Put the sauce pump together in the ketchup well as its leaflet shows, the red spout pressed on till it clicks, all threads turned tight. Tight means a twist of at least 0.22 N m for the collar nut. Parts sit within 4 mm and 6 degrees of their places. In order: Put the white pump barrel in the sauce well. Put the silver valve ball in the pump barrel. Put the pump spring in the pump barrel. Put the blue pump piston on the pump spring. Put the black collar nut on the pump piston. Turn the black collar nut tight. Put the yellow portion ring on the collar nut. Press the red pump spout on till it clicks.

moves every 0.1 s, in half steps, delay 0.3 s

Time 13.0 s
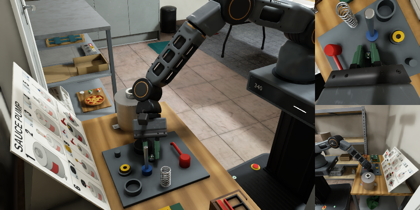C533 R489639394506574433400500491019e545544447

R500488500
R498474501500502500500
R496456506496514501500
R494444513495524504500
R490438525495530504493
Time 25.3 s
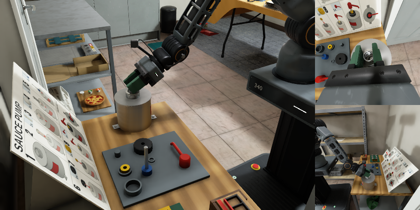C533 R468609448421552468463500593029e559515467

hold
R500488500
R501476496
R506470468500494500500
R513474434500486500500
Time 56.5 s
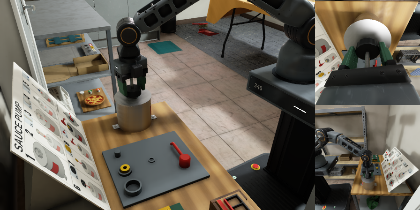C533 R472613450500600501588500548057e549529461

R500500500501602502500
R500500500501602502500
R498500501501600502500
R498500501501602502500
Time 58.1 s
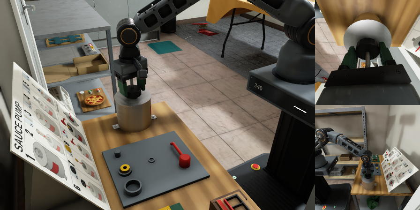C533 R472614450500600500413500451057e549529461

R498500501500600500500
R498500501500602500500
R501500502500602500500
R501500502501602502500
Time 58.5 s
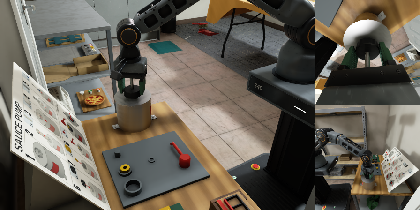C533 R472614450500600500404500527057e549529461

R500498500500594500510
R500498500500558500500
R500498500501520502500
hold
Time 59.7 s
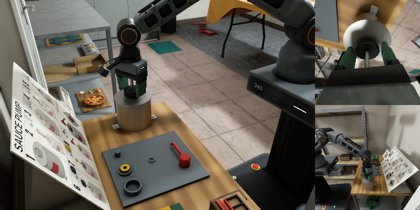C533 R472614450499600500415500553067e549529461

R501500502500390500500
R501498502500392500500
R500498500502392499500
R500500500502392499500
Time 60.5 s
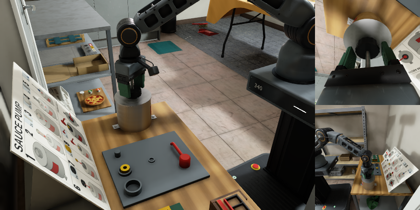C533 R472614450500600500456500410067e549529461

R500500500500392500500
R500500500500390500500
R500500500502390499500
R500500500502392499500
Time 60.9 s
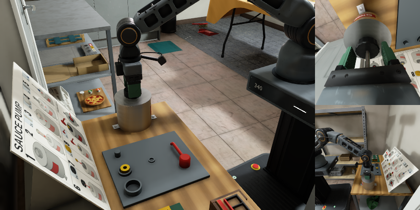C533 R472613450500600500537500407067e549529461

R500500500500392500500
R500498500500392500500
R500498500500392500500
R500500500502392499500
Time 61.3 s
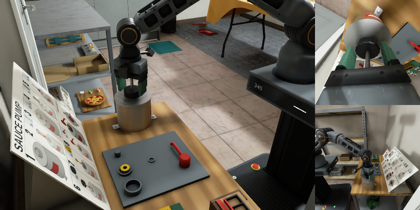C533 R472613450500600500594500466067e549529461

R500500500502390499500
R500500500500390500500
R500500500500392500500
R500500500500392500500
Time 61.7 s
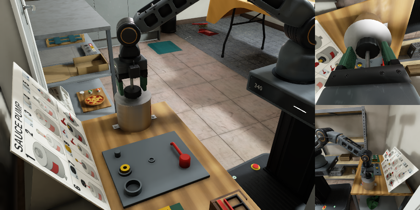C533 R472613450500600501589500546067e549529461

R500498500500400500500
R500498500500436500500
hold
R500500500
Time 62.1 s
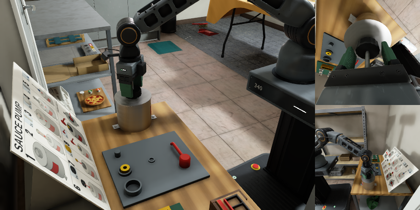C533 R472613450500600500526500597067e549529461

R500500500500500500480
hold
hold
hold
hold
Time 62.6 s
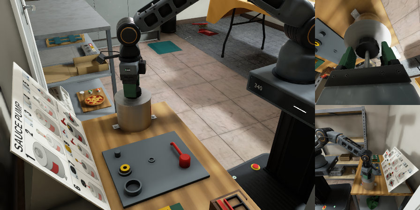C533 R472613450500600500507500600067e549529461

hold
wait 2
R500500500500542500500
R500502500500582500500
R500502500500592500500
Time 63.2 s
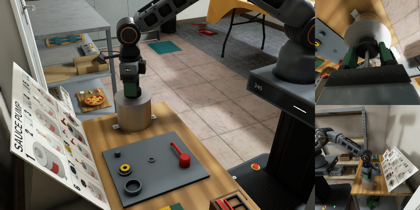C533 R472613450500600500507500600057e549529461

R500502500500594500500
R500502500500596500500
R500502500500594500500
R500502500498594501500
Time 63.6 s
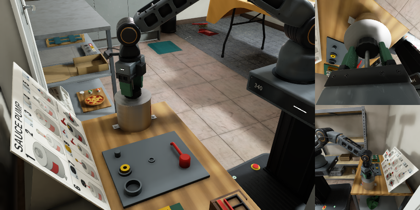C533 R472613450500600500553500585057e549529461

R500502500498594501500
R500502500500596500500
R500500500500596500500
R499500498501594502500
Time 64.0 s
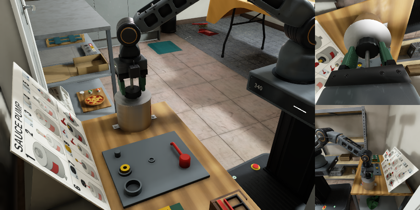C533 R472613450500600500596500528057e549529461

R499500498501594502500
R497500499499594503500
R498500501499594503500
R498500501501594502500
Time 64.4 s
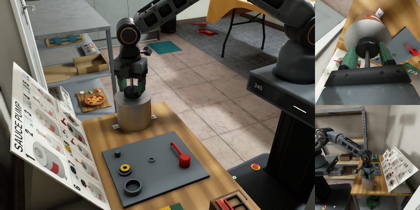C533 R472613450500600500590500457057e549529461

R498500501500596500500
R498500501500596500500
R498500501500594500500
R498500501500594500500
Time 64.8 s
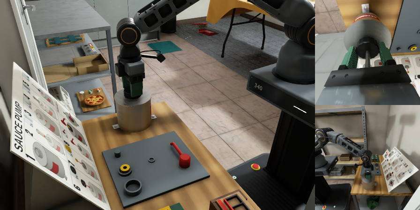C533 R472613450500600500539500408057e549529461

R498500501501596502500
R498500501501594502500
R498500501500594500500
R498500501500594500500
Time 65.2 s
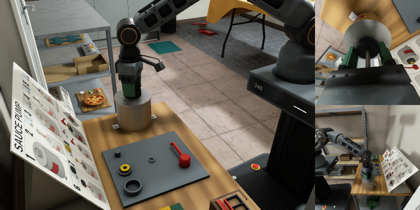C533 R472613450500600500468500405057e549529461

R498500501500596500500
R498500501500596500500
R498500501499594503500
R498500501499594503500
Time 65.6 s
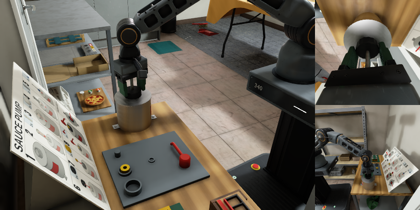C533 R472614450500600500413500450057e549529461

R498500501501590502500
R499500503501562502500
R499500503501534502500
R501500502501522502500
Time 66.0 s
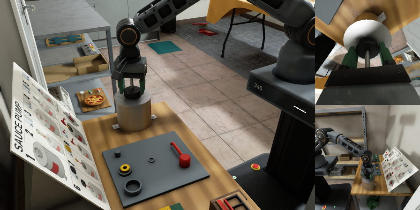C533 R472614450500600500402500521057e549529461

R501500502501520502500
R501500502501518502500
R501500502501518502500
R501500502501520502500
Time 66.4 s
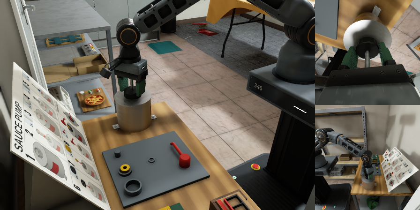C533 R472614450500600500415500553057e549529461

R501500502501518502500
R501500502500512500500
hold
hold
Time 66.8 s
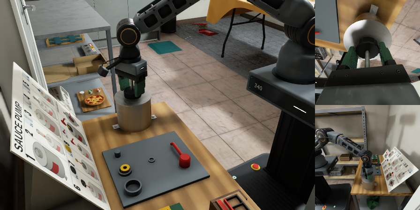C533 R472614450500600500424500565057e549529461

hold
hold
R500500500502502499515
hold
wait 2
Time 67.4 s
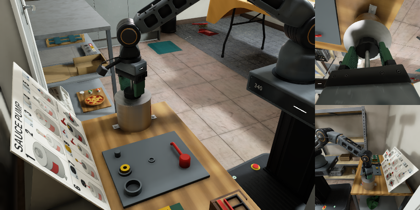C533 R472614450500600500427500568057e549529461

hold
R500500500
hold
hold
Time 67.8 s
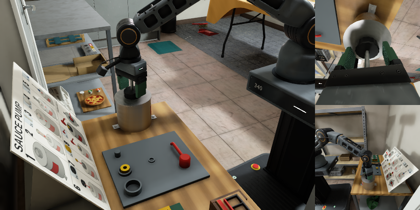C533 R472614450500600500427500569072e549530461

R500488500500500500470
R500472500499500503500
R498450494491500510500
R497432486482500515500
R497432472477498519500
R494446453476498523500
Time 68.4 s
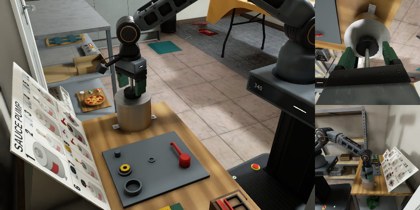C533 R472611450499600500427500569072e550528461

R493470437474498524500
R493492426474498522500
R494514415474498522500
R493530405476498523500
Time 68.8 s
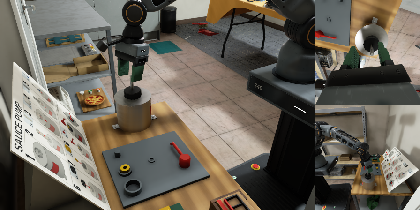C533 R471597443485598484427500568047e557518462

R494540405477500521500
R495544406477500521500
R495546406477498521500
R496546408477498521500
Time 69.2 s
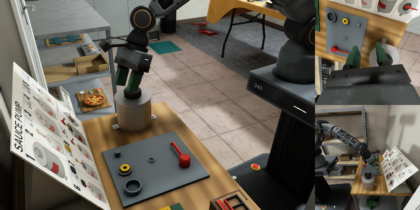C533 R470599425469589466426500567042e559517458

R495544419479498518500
R497542429479498518500
R497542437481498517500
R497548444481498517500
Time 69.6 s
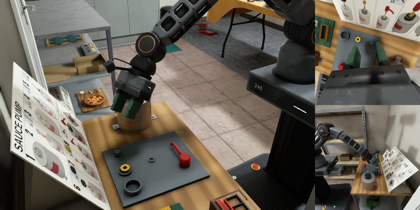C533 R468609404457576451425500566042e556522450

R498558452482498517500
R498564463484498514500
R497552478489500510500
R499534492494500506500
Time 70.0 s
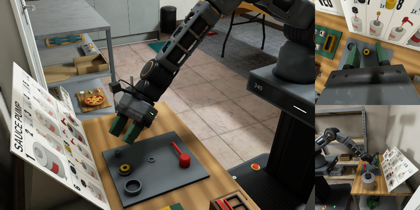C533 R468618390449561440424500565042e552531444

R499516498
hold
R500500500
hold
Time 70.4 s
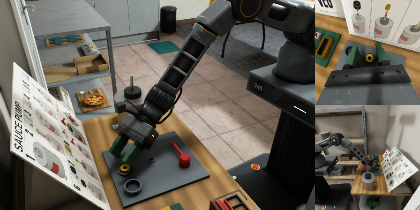C533 R467629384444552435424500565042e549542441

hold
R502508499
R502516499498500501500
R502526499
R500532500500500500480
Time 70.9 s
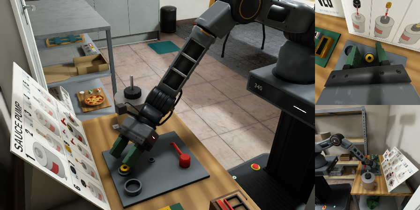C533 R467630384444552435424500565042e548542441

R500528500
R500520500
hold
R501508502
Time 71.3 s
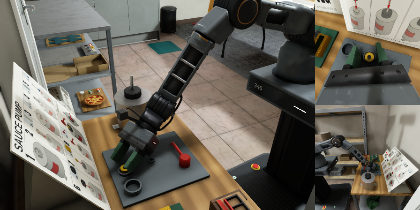C533 R467635384444551435424500565042e547546440

R501510504500500500494
hold
R501510504501500497493
R501510504503500497504
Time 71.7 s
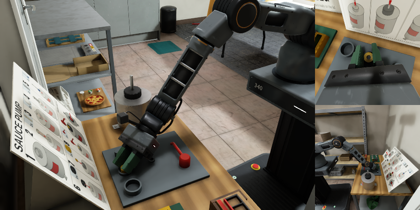C533 R467636384444550434424500565024e547548440

hold
hold
hold
hold
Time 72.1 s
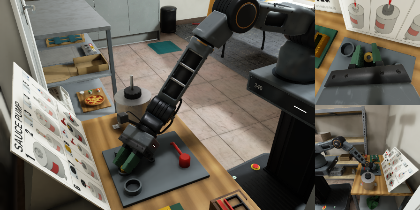C533 R467636384444550434424501565023e547548440

hold
R501496504
R502480506
R499452515500506500500
R500430532500512500500
R499424553500516500500
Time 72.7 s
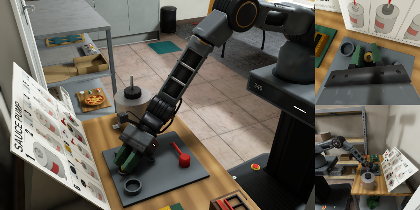C533 R467636384444551434424500565023e547547440

R499426570500518500500
R498434581500520500500
R500440587500520500500
R500444591500518500500
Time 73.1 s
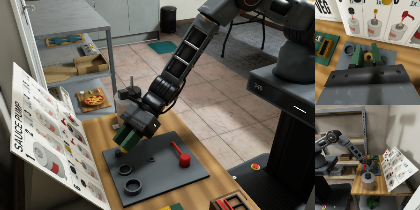C533 R467621393438551440431500572023e551535444

R498444592500518500500
R498444592500518500500
R500444591500518500500
R500446593500520500500
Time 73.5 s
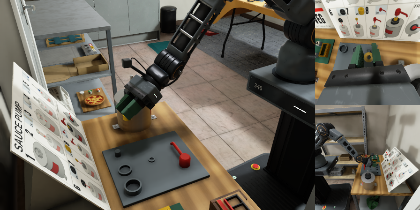C533 R467608413430550449442500581023e557521452

R499448594502522499500
R498454587502520499500
R499462577500516500500
R501486551500510500500
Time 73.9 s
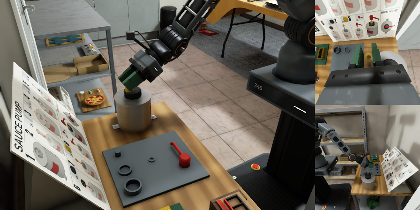C533 R467595433423550460454500589023e564511461

R500506523
R498508507
R499502503
hold
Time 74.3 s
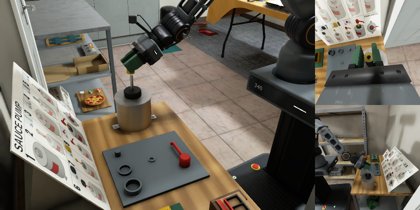C533 R468590447420551468463500593023e569506467

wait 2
R500502500
R500504500499500503500
R501506502
R501510502498500501500
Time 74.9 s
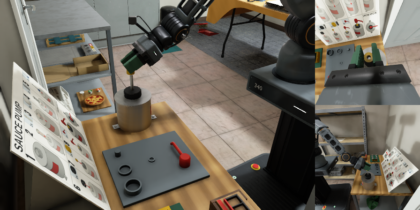C533 R467590448420551468463500593023e569506467

R500512500
R500510500
R500500500
hold
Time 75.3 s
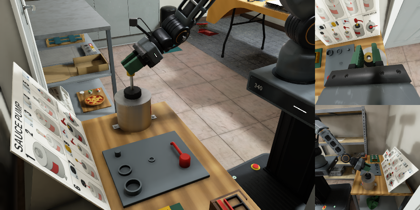C533 R467592448419550468463501593023e568507468

hold
hold
hold
hold
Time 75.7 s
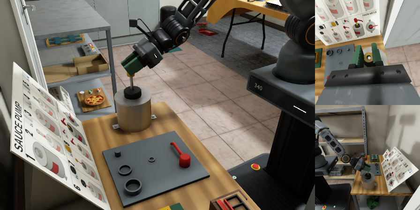C533 R467592448419550468463501593023e567507468

hold
R500504500
R500508500
R500510500
R500508500
R502506499
hold
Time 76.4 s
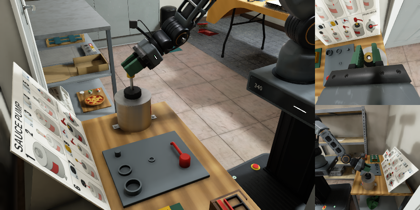C533 R467594448419550468463501593023e567508468

hold
R500512500
R500526500
R500538500
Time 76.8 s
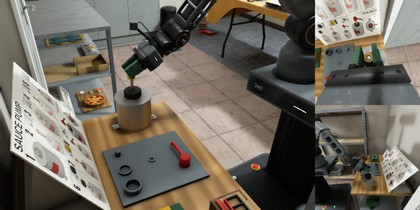C533 R467595448419550468463501593023e566508467

R500542500
R500534500
R500524500500500500515
hold
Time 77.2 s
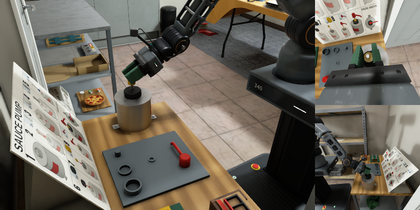C533 R467601448419550468463501593023e563511467

hold
R500500500
hold
hold
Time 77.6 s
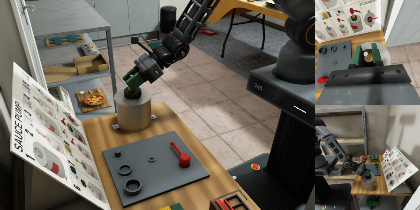C533 R467605448419550468463501593028e560514467

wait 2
R500488500500500500510
R500472500499502498500
R501454502495510493500
R502438499491520486500
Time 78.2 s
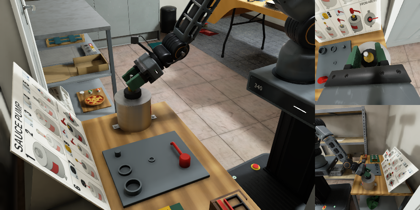C533 R467605448419550468463501593038e560514467

R506426494488526483500
R513424487487528481500
R527444467488526479500
R539472448491524474500
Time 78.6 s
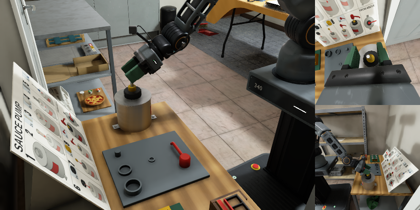C533 R468596448420553472471506595048e566508466

R542502445495522472500
R538524451497522473500
R537540453502524476500
R539546453504526475500
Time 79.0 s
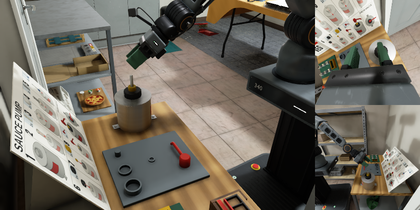C533 R473584441425564482492518598048e577501463

R539546455505528477500
R539548455508530480500
R539548453512530485500
R539548453515532488500
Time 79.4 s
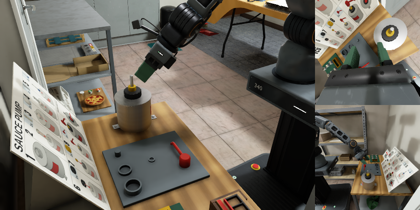C533 R482591430437578495514518597048e577502456

R539546455516532492500
R537544453518530496500
R537544453520530502500
R536544456520530508500
